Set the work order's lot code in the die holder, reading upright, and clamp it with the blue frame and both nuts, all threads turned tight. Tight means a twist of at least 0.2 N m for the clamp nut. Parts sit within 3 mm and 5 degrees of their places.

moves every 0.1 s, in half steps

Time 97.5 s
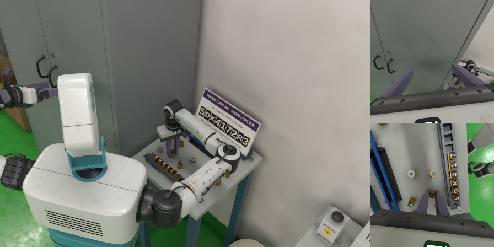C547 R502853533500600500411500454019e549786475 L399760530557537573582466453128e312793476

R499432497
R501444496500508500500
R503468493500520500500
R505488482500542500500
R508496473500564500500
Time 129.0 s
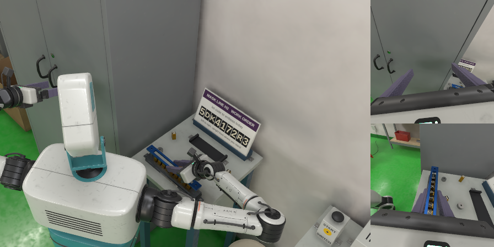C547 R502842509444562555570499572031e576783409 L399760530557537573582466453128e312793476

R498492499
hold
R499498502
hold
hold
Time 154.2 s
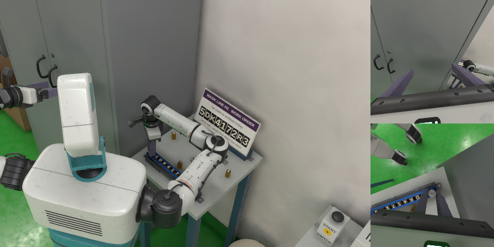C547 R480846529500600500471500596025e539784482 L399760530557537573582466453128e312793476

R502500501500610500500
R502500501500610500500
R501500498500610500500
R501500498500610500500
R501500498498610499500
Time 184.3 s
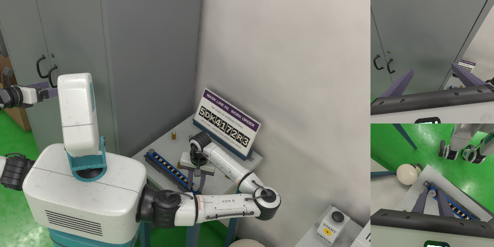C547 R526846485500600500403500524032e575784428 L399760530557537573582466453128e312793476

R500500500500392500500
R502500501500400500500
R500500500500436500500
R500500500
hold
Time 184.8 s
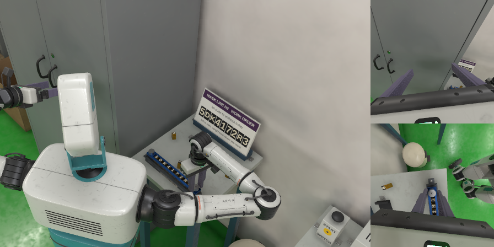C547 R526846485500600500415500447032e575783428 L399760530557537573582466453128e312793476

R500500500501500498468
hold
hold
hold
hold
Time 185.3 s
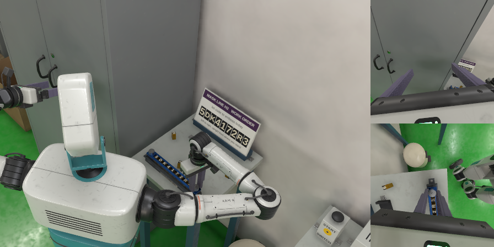C547 R526846485501600501415501447025e575783429 L399760530557537573582466453128e312793476

hold
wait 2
R501500498499546502500
R501500498499594502500
R500500500499610502500
R500500500498608499500e500496504
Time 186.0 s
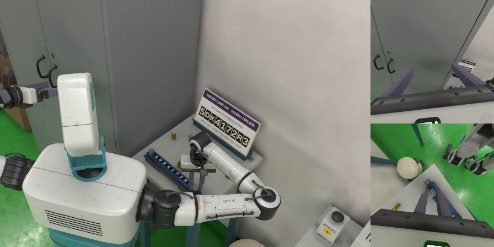C547 R526846485500600500401500510025e575784428 L399760530557537573582466453128e312793476

R500500500500608500500
R498500499500610500500
R498500499500610500500
R498500499500610500500
R498500499500610500500
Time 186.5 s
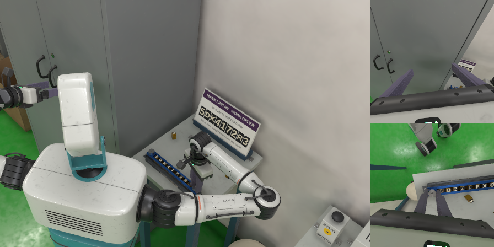C547 R526846485501600500459500591025e575784429 L399760530557537573582466453128e313793476

R498500499500610500500
R498500499502610501500e501494498
R498500499502608501500
R498500499501608503500
R498500499499610502500
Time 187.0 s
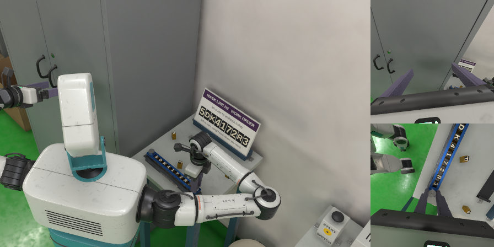C547 R526846485500600500558500581025e575783428 L399760530557537573582466453128e312793476

R500500500500610500500
R500500500500610500500
R500500500500610500500
R500500500500610500500e499496502
R500500500500610500500
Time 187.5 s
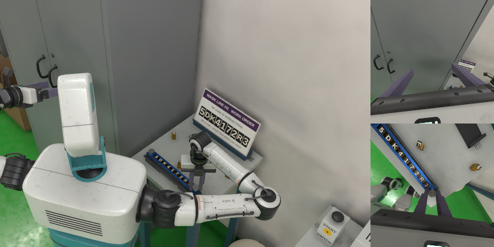C547 R526846485500600500599500490025e575784429 L399760530557537573582466453128e312793476

R500500500500610500500
R500500500500610500500
R500500500500608500500
R500500500500608500500
R500500500500610500500
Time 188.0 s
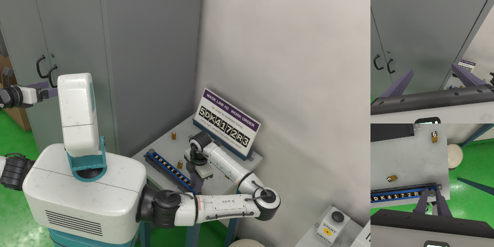C547 R526847485500600500542500409025e575784428 L399760530557537573582466453128e312793476

R500500500500610500500e499494502
R500500500500610500500
R500500500500610500500
R500500500500602500510
R500500500500564500507
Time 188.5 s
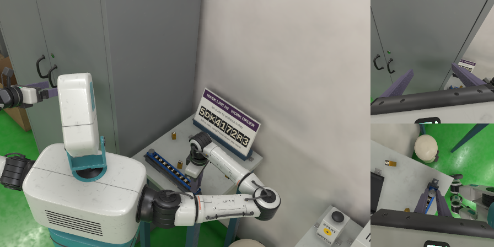C547 R526847485500600500453500412025e575784428 L399760530557537573582466453128e312793476

hold
hold
R500500500500492500500
R500500500500454500500
R500500500500412500500
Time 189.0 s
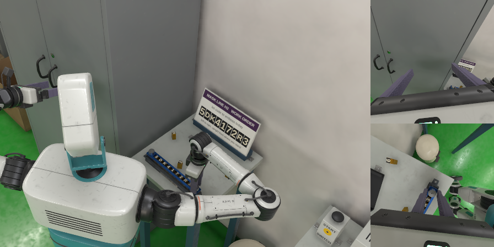C547 R526847485500600500466500406032e575784428 L399760530557537573582466453128e312793476

R500500500500394500500
R500500500500390500500
R500500500500390500500e499496502
R500500500500390500500
R500500500500390500500
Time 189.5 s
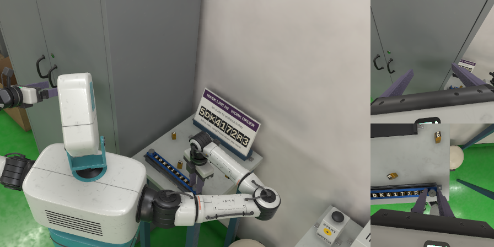C547 R526847485500600500564500424032e575784429 L399760530557537573582466453128e312793476

R500500500500392500500
R500500500500392500500
R500500500500390500500e503492497
R500500500500390500500
R500500500500390500500
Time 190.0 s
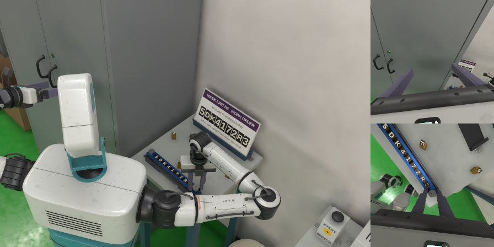C547 R526847485500600500600500507032e575783429 L399760530557537573582466453128e312793476

R500500500500390500500
R500500500500390500500
R500500500500392500500
R500500500500392500500
R500500500500390500500
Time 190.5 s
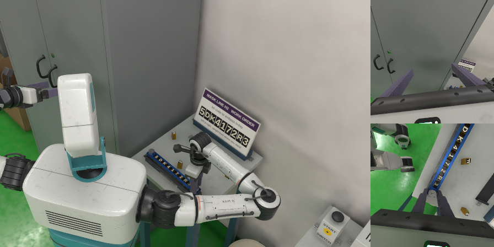C547 R526847485500600500535500594032e575784429 L399760530557537573582466453128e312792476

R500500500500390500500e500492500
R500500500500390500500
R500500500498390499500
R501500498498392499500
R500500500500392500500
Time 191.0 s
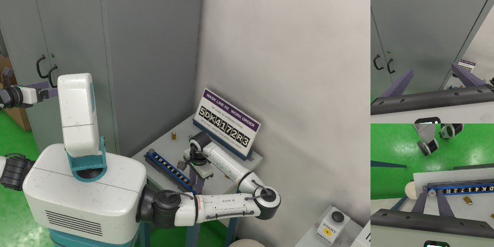C547 R526847485500600500444500583032e575783429 L399760530557537573582466453128e312793476

R500500500500390500500
R500500500500390500500
R500500500500390500500e500494500
R500500500500390500500
R500500500500390500500
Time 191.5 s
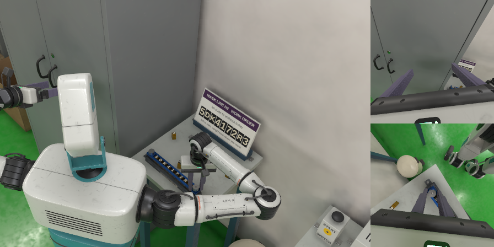C547 R526847485500600500402500483032e575783428 L399760530557537573582466453128e312793476

R500500500500398500500
R500500500500438500500
hold
R500500500501498498500
R500500500501500498468
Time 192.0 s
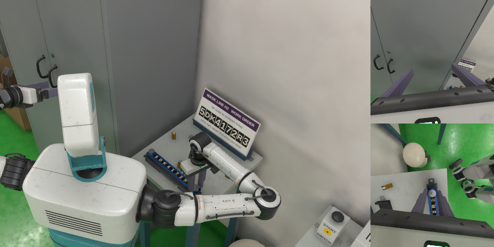C547 R526847485500600500415500447032e575783428 L399760530557537573582466453128e312793476

hold
hold
hold
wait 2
R500500500499546502500
R500500500499592502500
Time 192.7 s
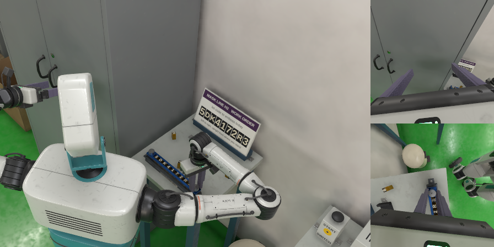C547 R526847485500600500409500460025e575783428 L399760530557537573582466453128e312793476

R500500500500608500500
R500500500500610500500e499496502
R500500500500610500500
R500500500500610500500
R498500499500610500500
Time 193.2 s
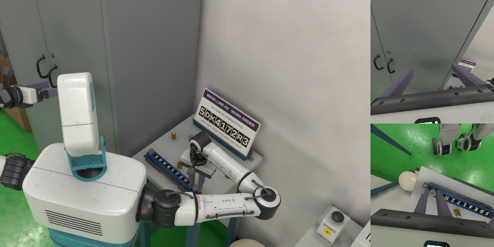C547 R526847485500600500419500559025e575783429 L399760530557537573582466453128e313793476

R498500499500610500500
R498500499500608500500
R498500499500608500500e503492499
R498500499502610501500
R498500499502610501500
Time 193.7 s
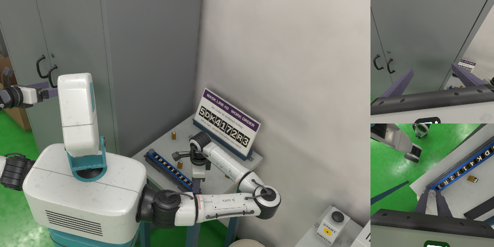C547 R526847485501600500499500600025e575783429 L399760530557537573582466453128e312793476

R498500499502610501500
R500500500499610502500
R500500500500610500500
R500500500500610500500
R500500500500608500500
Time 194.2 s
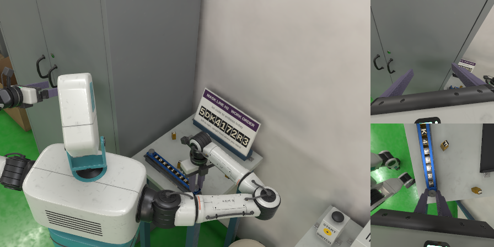C547 R526847485500600500591500541025e575784429 L399760530557537573582466453128e312793476

R500500500500608500500
R500500500500610500500e500496500
R500500500500610500500
R500500500500610500500
R500500500501610498500
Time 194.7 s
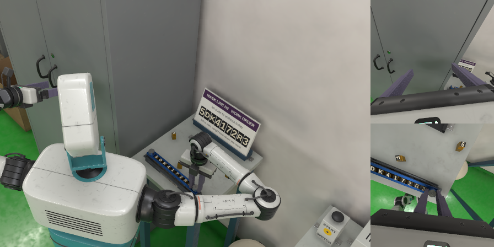C547 R526847485500600500587500451025e575784428 L399760530557537573582466453128e312793476

R500500500501610498500
R500500500500610500500
R500500500500610500500e499498502
R500500500500610500500
R500500500500610500500
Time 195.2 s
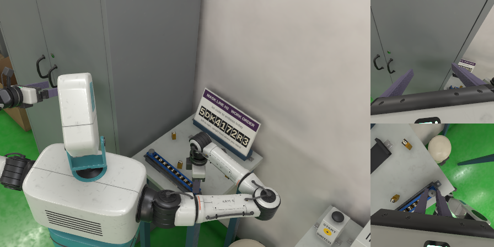C547 R526847485500600500490500401025e575784429 L399760530557537573582466453128e312793476

R500500500500602500510
R500500500500562500507
R500500500500522500500
hold
R500500500500492500500
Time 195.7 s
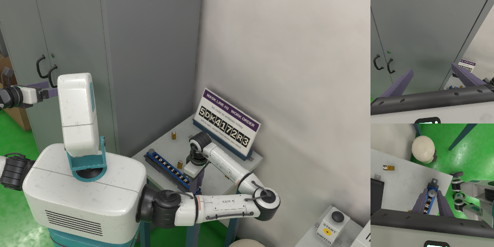C547 R526847485500600500444500417032e575785429 L399760530557537573582466453128e312793476

R500500500500452500500
R500500500500412500500e500496500
R500500500500396500500
R500500500500394500500
R500500500500392500500
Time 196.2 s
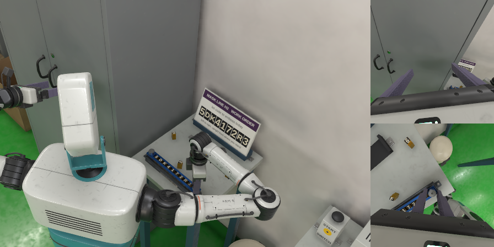C547 R526847485500600500516500401032e575784429 L399760530557537573582466453128e313793476

R500500500500392500500
R500500500500392500500e503492497
R500500500500392500500
R500500500500392500500
R500500500500392500500
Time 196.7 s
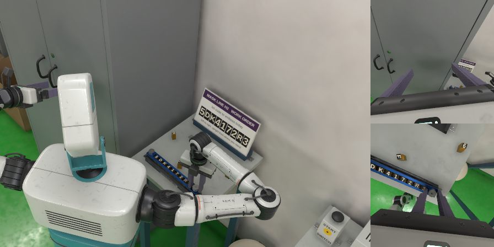C547 R526847485500600500593500463032e575784429 L399760530557537573582466453128e312793476

R500500500500392500500
R500500500500400500500
R500500500500438500500
hold
hold
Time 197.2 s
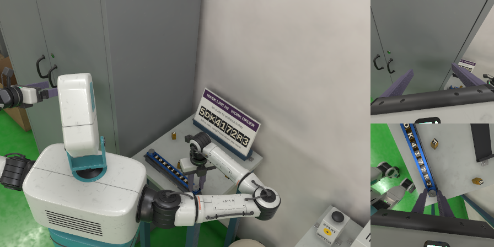C547 R526847485501600500595499531032e575784429 L399760530557537573582466453128e312793476

R500500500499500502468
hold
hold
hold
hold
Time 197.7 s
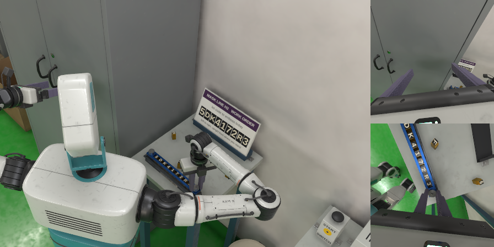C547 R526847485500600500595500531025e575784428 L399760530557537573582466453128e312793476

hold
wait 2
R500500500500540500500
R500500500500580500500
R500500500500594500500e500496500
R500500500500594500500
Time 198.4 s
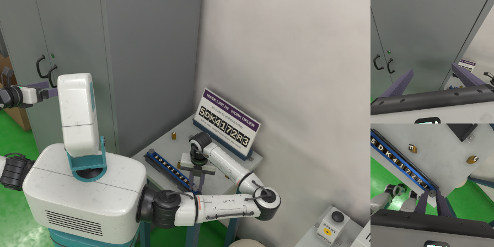C547 R526847485500600500597500474025e575784428 L399760530557537573582466453128e312793476

R500500500500594500500
R500500500500594500500
R500500500500594500500
R500500500500592500500
R500500500500582500500
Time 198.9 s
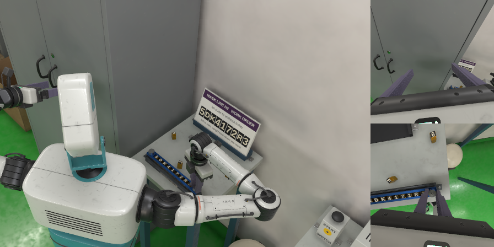C547 R526847485500600500542500409025e575784428 L399760530557537573582466453128e312793476

R500500500500572500500e499496502
R500500500500568500500
R500500500500566500500
R500500500500566500500
R500500500500566500500
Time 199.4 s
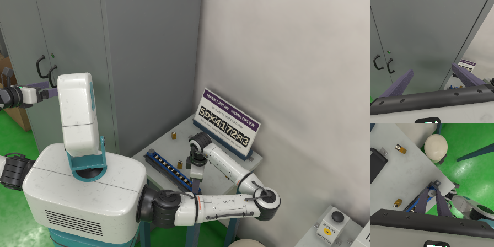C547 R526847485500600500480500402025e575784428 L399760530557537573582466453128e312793476

R500500500500568500500
R500500500500564500500
R500500500500540500500
hold
hold
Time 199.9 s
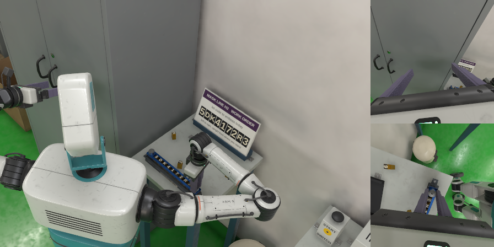C547 R526847485500600500446500416025e575785428 L399760530557537573582466453128e312793476

R500500500500500500510
R500500500500500500509
hold
hold
R500498500
R500484500
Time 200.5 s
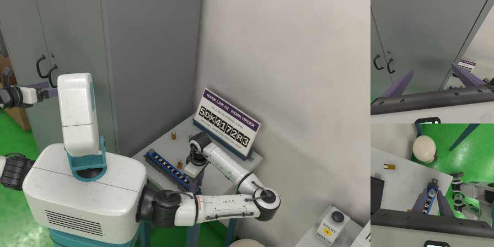C547 R526847485500600500446500416034e575785428 L399760530557537573582466453128e312793476

R498472499500498500500
R496474500498492499500
R493484506500480500500
R486492514500456500500e496496522
R479498522500434500500e490498537
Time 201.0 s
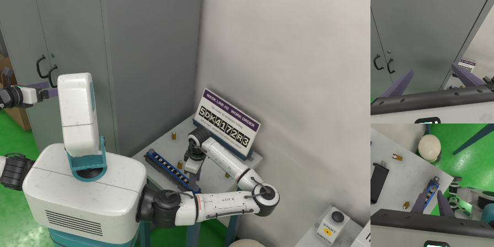C547 R524841487500600500469500405034e574783432 L399760530557537573582466453128e313793476

R472500528500416500500e487504544
R467500530500406500503e487506546
R466500532500402500500
R467500530500402500500
R467500530500402500500
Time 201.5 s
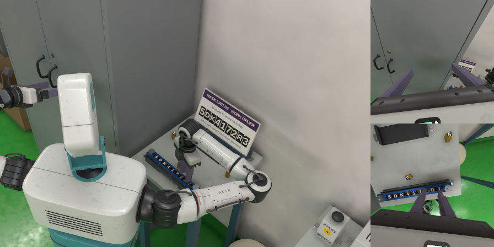C547 R515841496500600500555500417037e570785445 L399760530557537573582466453128e312793476

R467500530500402500500
R467500530500402500500
R466500532502402501500
R466500532502402501500
R467500530500402500500e477496536
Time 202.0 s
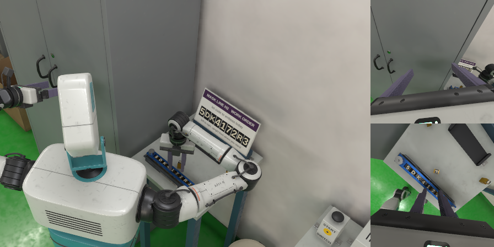C547 R506841505500600500600500496037e564786457 L399760530557537573582466453128e312793476

R467500530500400500500e475490537
R467500530500400500500
R467500530499402502500
R467500530499402502500
R467500530502402501500
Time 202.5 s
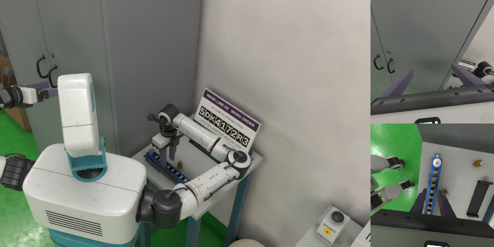C547 R497841513500600499562500579037e556785468 L399760530557537573582466453128e312793476

R466500532502402501500
R468500533500402500500
R469500531500402500500
R467500530502402501500
R467500530502402501500
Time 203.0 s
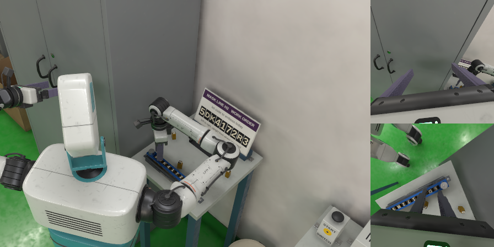C547 R488841522500600500473500596037e547784476 L399760530557537573582466453128e312793476

R467500530500402500500
R469500531500406500500
R473500526502420501500
R480504518502438501500
R489516511500464500500
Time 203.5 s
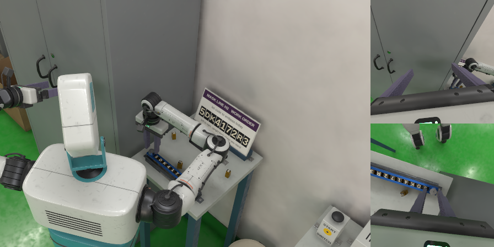C547 R481842529500600500415500553037e539783482 L399760530557537573582466453128e312793476

R496526505500484500500
R497524501
R500516500500500500463
R500508500500500500500
hold
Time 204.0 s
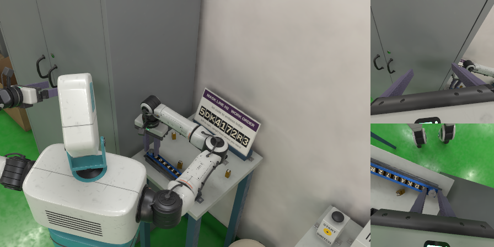C547 R480847529500600500413500550036e538785482 L399760530557537573582466453128e312793476

hold
hold
hold
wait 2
R500500500500544500500
R500500500500588500500
